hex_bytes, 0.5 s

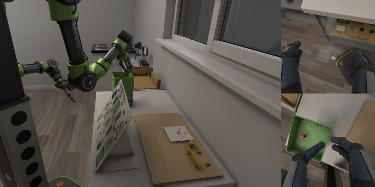R -73 363 1151, 23 96 18, 66 -2 -75, 15, tips 0 -16 145, 12 14 146, -12 16 146. L -457 565 1185, 42 84 34, 36 19 -91, 126, tips 0 75 145, 12 -74 147, -12 -74 147. Base. Camera 1513, 2 41 91, 100 -5 0

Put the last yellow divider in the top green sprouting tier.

80DDAE87A7A17CECA7DFC8007EB80A800818803800808811800800800800800800000800800800800800800800800800800800800
